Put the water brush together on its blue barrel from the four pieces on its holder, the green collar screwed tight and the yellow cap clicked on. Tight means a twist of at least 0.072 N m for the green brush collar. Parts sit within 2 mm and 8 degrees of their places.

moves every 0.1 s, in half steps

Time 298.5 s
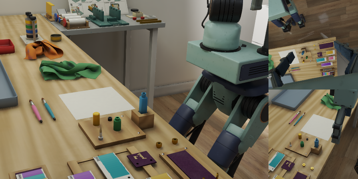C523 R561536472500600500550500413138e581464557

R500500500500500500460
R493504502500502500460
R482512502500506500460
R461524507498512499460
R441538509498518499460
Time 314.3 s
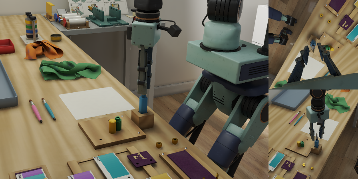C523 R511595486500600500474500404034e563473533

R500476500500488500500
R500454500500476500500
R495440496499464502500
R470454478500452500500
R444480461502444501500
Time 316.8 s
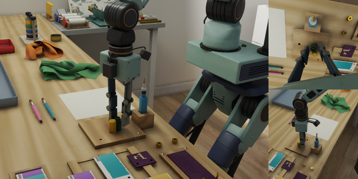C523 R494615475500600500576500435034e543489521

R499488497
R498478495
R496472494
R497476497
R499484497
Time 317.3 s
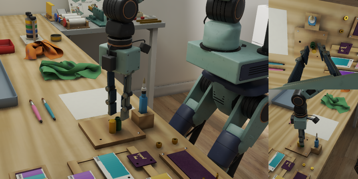C523 R493610474500600500576500435034e544487522

hold
hold
hold
R499508502
R499518502
R499530502
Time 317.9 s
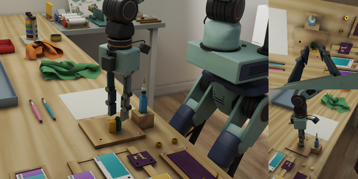C523 R493611474500600500576500435034e544488521

R497536501
R499532502
R500520500
R500508500
hold
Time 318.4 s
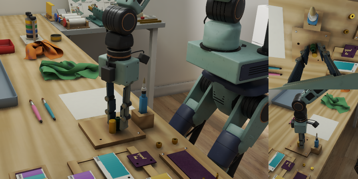C523 R493618474500600500576500435034e541491519

hold
hold
R502500501500500500482
hold
R500500500
hold
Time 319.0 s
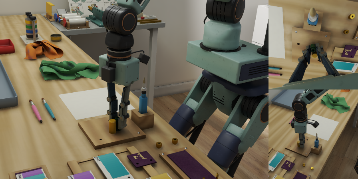C523 R493618474500600500576500435020e542491520

hold
hold
R500494500500500500495
R501484503
R503472503500484500500
R505462504500460500500
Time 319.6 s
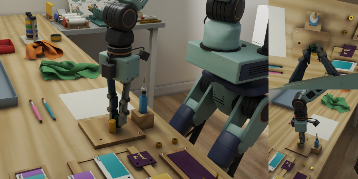C523 R493615474500600500579500438020e542489521

R503450503500434500500
R499438502500414500500
R500430500500404500500
R500428500500402500500
R502430501500400500500
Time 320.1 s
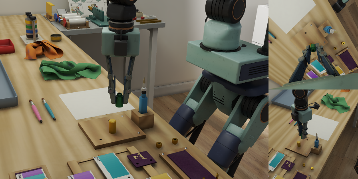C523 R493598475500600500599500512020e543482532

R502434501500400500500
R507442505500400500500
R510448508500398500500
R515458510502400501500
R521466512502400501500
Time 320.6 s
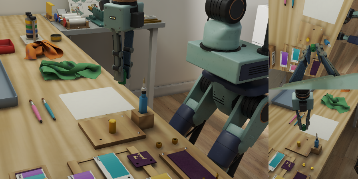C523 R495583476500600500555500583020e544477541

R527476519500400500500
R532486523501402498500e519482529
R537494527500400500500
R541500528500400500500
R540502530500404500500
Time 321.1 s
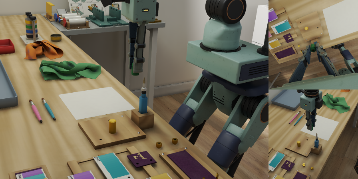C523 R505579483500600500456500590020e549472549

R536506524501414498500
R525510518503430499500e493498525
R514510509503452499500e466508532
R503508503500474500500e461512528
R500504500498490499500e479506516
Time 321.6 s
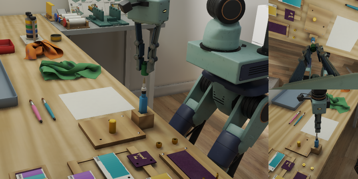C523 R511581487500600501415499553020e546472557

hold
hold
R500500500
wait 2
R501508498
R500516496e481510499
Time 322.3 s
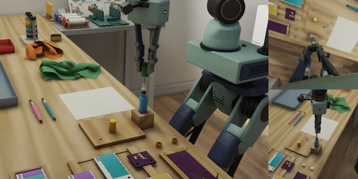C523 R511582486500600500415500552020e545472557

R499530497e469516503
R498538499e464520503
R501532498e469516503
R500522500e478512502
hold
